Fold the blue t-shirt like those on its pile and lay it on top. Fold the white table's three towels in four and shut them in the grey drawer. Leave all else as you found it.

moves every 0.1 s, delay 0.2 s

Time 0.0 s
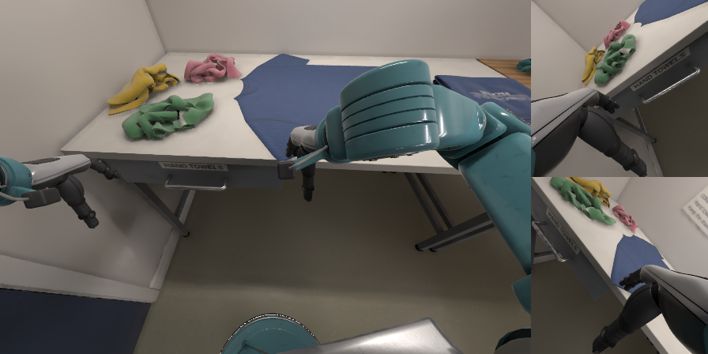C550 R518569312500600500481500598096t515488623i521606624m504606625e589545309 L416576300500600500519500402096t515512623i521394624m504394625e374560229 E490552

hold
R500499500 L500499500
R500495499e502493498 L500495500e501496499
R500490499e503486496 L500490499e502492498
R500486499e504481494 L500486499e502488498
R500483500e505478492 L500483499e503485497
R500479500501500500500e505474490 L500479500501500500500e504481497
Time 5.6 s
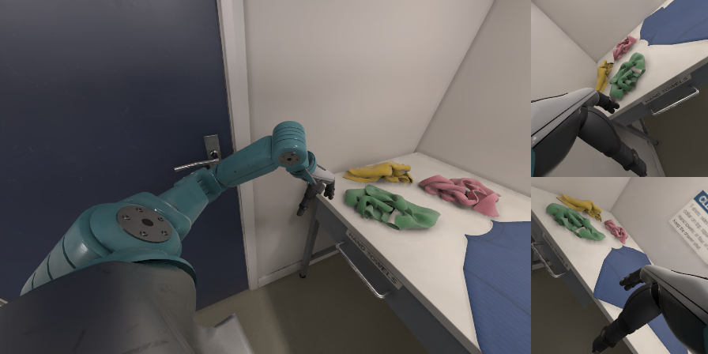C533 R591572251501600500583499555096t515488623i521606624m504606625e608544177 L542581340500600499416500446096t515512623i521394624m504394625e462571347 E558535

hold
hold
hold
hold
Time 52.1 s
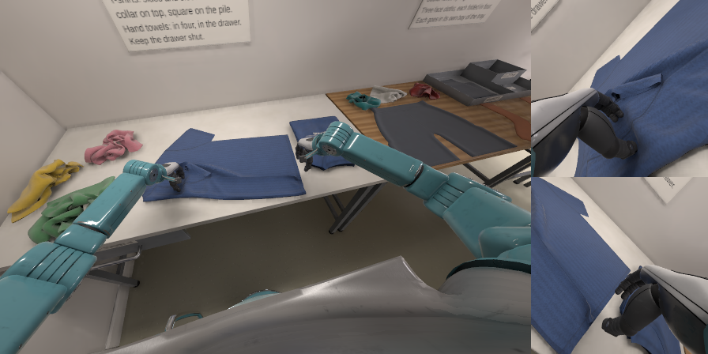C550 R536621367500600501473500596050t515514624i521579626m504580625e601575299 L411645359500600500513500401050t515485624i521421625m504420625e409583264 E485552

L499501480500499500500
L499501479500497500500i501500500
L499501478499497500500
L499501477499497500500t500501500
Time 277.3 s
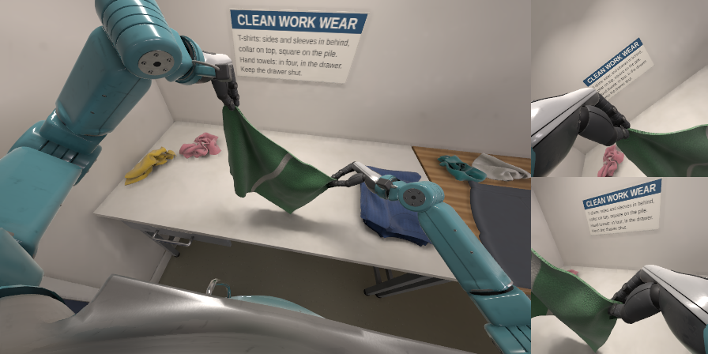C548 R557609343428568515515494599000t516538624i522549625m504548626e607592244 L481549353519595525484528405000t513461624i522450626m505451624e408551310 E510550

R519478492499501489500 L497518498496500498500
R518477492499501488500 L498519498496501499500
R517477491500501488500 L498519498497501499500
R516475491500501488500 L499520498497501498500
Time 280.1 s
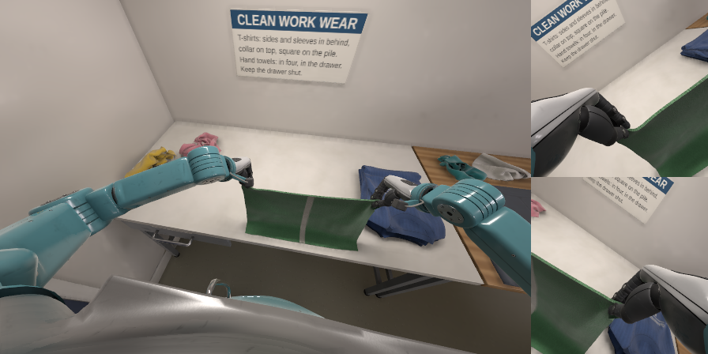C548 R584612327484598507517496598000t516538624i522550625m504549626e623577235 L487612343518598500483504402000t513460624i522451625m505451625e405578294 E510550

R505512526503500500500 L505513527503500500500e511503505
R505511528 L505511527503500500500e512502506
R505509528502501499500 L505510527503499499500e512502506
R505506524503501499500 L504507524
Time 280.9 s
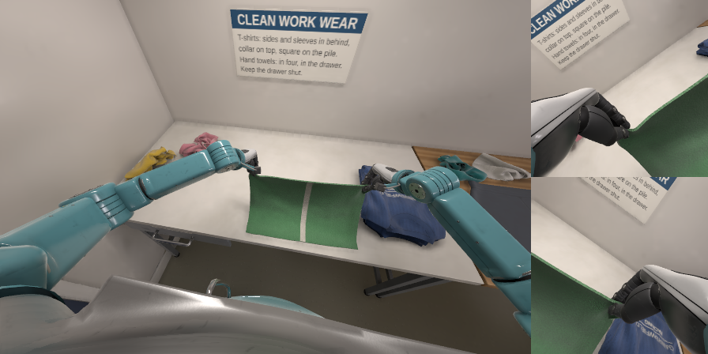C548 R588621347485598513517490598000t516538624i522550625m504549626e615583248 L490621364519598506483509402000t513460624i522451625m505451625e413579298 E510550

L500500500
hold
hold
R500500500
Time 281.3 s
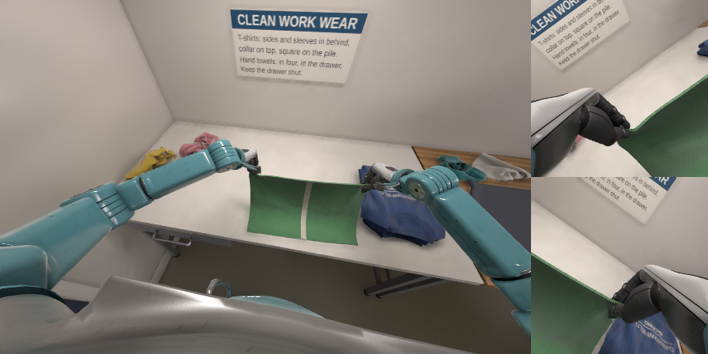C548 R588621347485598513517490598000t516538624i522550625m504549626e614584248 L490621364519598506483510402000t513460624i522451625m505451625e414579299 E510550

hold
L500499500
R500499500e502503500 Le499503501
Re503506501 L500499500e498506503
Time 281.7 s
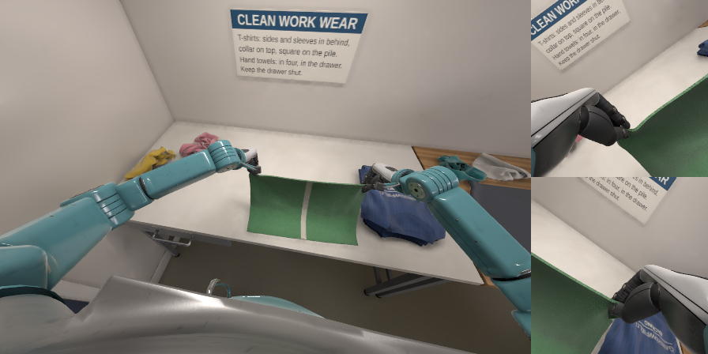C548 R588621347485598513518490598000t516538624i522550625m504549626e614584248 L490621364519598506483510402000t513460624i522451625m505451625e414579299 E510550

Re504508502 Le498508504
Re504509502 Le498509504
Re505511503 L500499500e498511505
Re505512504 Le498512506
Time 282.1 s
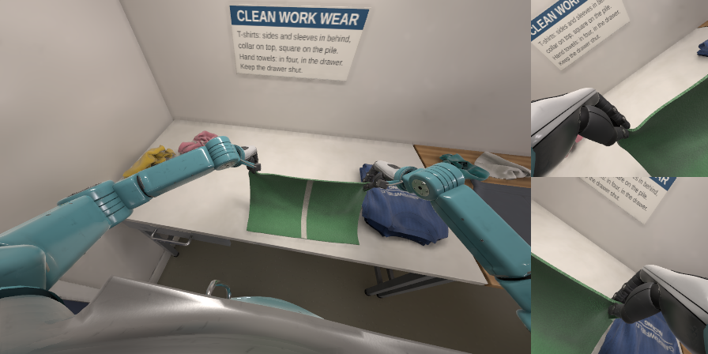C548 R587617347485598513517490598000t516538624i522550625m504549626e615582248 L490617363519598506483510402000t513460624i522451625m505451625e413578299 E510550

Re505513504 Le498513507
Re505514505 Le498513507
Re505514505 Le499514508
Re505514506 Le499514508
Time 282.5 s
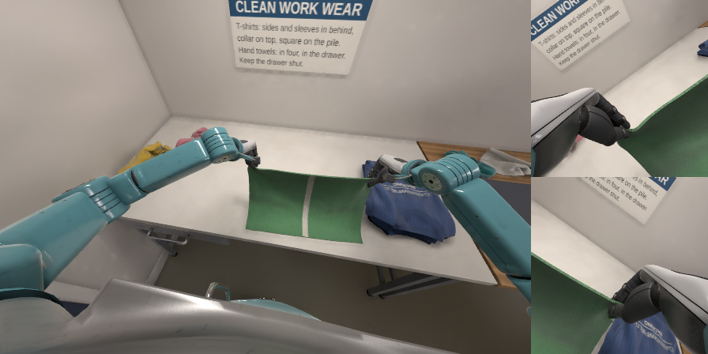C548 R587609345485598513518490598000t516538624i522550625m504549626e617579248 L490609362519598506483510402000t513460624i522451625m505451625e412575300 E510550

Re505514506 Le499514508
Re505514506 Le500514508
Re505514507 Le500514508
Re504514507 Le500514509
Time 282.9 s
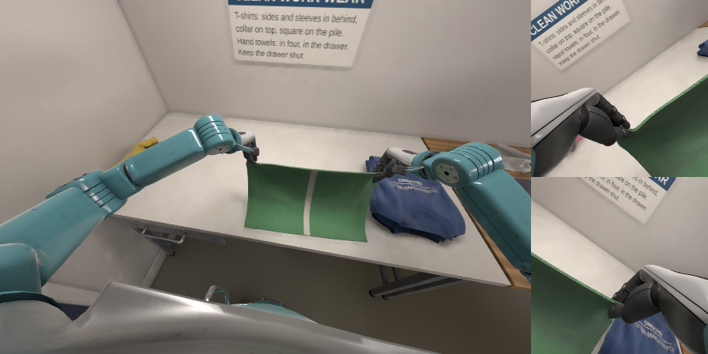C548 R587600343485598513518490598000t516538624i522550625m504549626e619576249 L490600360519598506483510402000t513460624i522451625m505451625e412572301 E510550

Re504513507 Le500512509
Re503511506 Le501510507
Re503509505 L500500501e501509506
R500501500 L500501500e501507504
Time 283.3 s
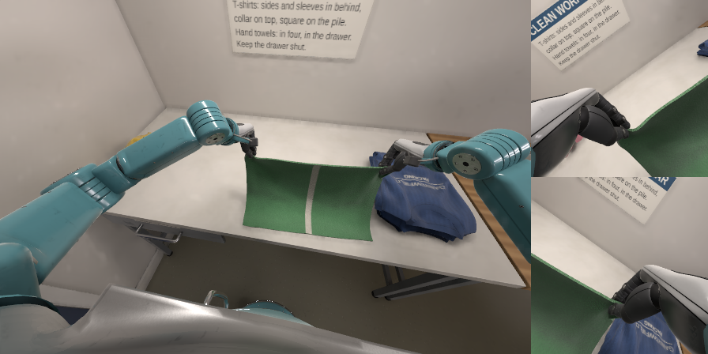C548 R587592341485598513517490598000t516538624i522550625m504549626e620574250 L489592358519598506483510402000t513460624i522451625m505451625e411570302 E510550

Le500505503
L500501500
hold
hold
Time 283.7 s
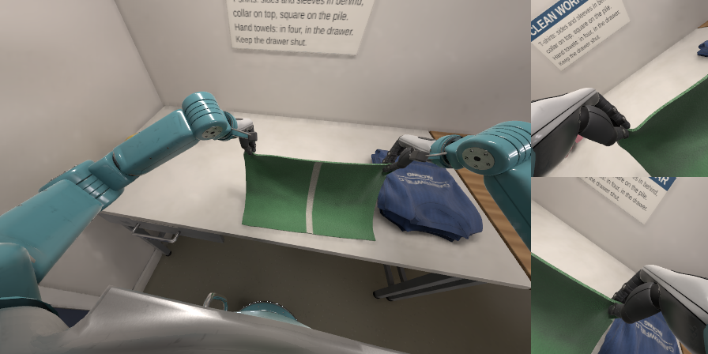C548 R586588340485598513517490598000t516538624i522550625m504549626e621573250 L489587356519598506483510402000t513460624i522451625m505451625e411568303 E510550

hold
hold
L500500500
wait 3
R501504504501500500500 L501504504501500500500
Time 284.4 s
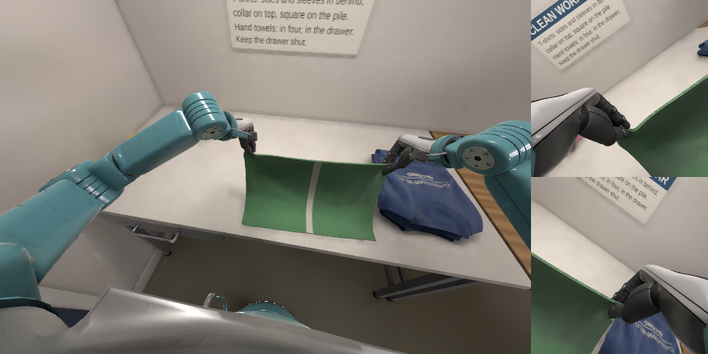C548 R586588340485598513517490598000t516538624i522550625m504549626e621573250 L489588356519598506483510402000t513460624i522451625m505451625e411568303 E510550

R502508509 L501508509
R503512514502500500500 L502512515502500500500
R504514518503500500500 L503515519503500499500
R504517519503500499500 L503517520503500499500
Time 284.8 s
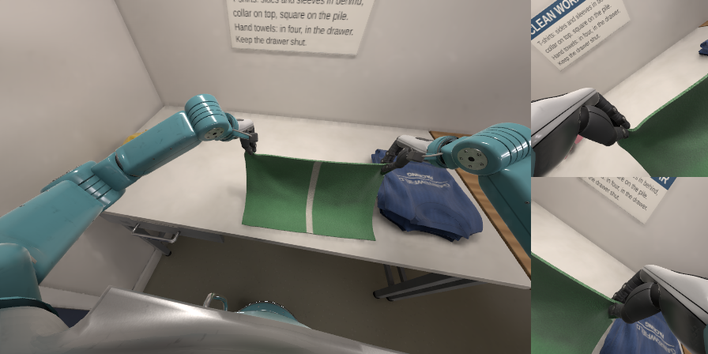C548 R587590342485598514517489598000t516538624i522550625m504549626e620574251 L489590359519598507483511402000t513460624i522451625m505451625e412569303 E510550

R504517520503500499500 L503517521504500500500
R504516520503500499500 L503517521504500500500
R504516520503500500500 L504517521503500499500
R504516520503500499500 L503517521503500499500
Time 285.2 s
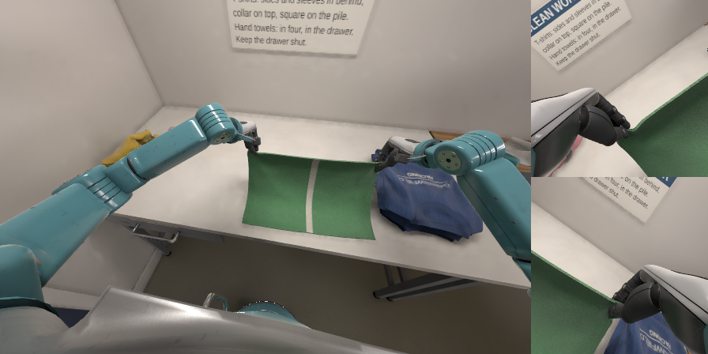C548 R588596350485597517517485597000t516538624i522550625m504549626e617577253 L490596367519597511483515403000t513460624i522451625m505451625e415572303 E510550

R505516520503500499500 L503516520503500500500
R504517520503500499500 L503516520504500500500
R504517519503500500500 L504516520504500499500
R504517520504500500500 L503517521503500499500
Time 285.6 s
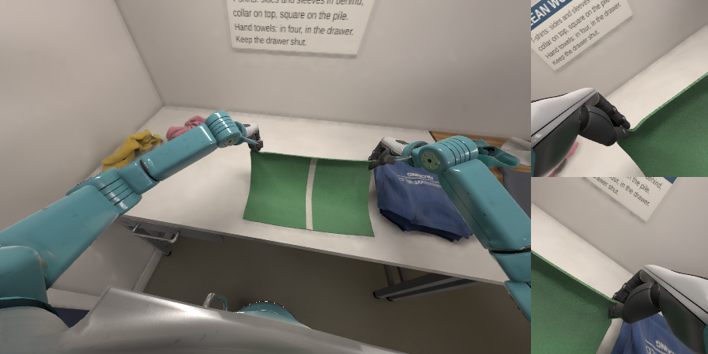C548 R590604360486597522517481597000t516538624i522550625m504549626e613579257 L492604377520597515483519403000t512460624i522451625m505451625e419574303 E510550

R504516520504500499500 L504517521503500499500
R504516520503500499500 L504516521504500500500
R504516520503500499500 L504516520504500500500
R504517520503500499500 L503516520503500499500
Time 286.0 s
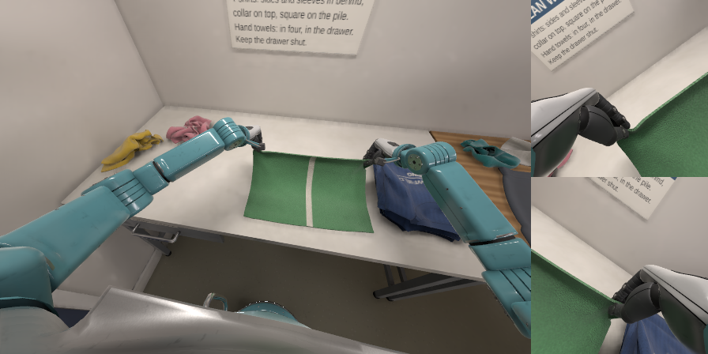C548 R591610367487596525516477596000t516538624i522549625m504549626e608581261 L494610385521596519483523404000t512460624i522451625m505451625e424575304 E510550

R504516521503501499500 L503517521503500499500
R504517521503501500500 L504517521503500499500
R504516520504500500500 L504516520503500500500
R503513516 L503513516503500500500
